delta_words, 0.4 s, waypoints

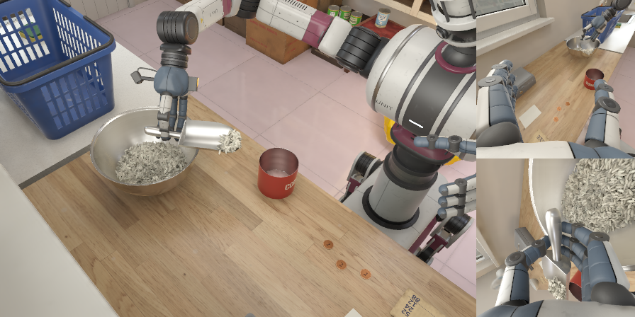R -155 628 629, -12 74 -66, 7 67 74, 9, tips 0 -14 144, 23 14 146, 0 12 147, -23 12 146. L 322 476 400, -96 29 6, 12 18 98, 126, tips 0 76 145, 23 -74 147, 0 -74 147, -23 -74 147. Camera 800, 1 75 66, 100 -1 0

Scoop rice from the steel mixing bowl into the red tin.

R right 54 down 1 near 39 ccw 16 tipleft 1 close 9t500524488i500488495m500484493r500484493 L right 16 up 2 near 36 ccw 5
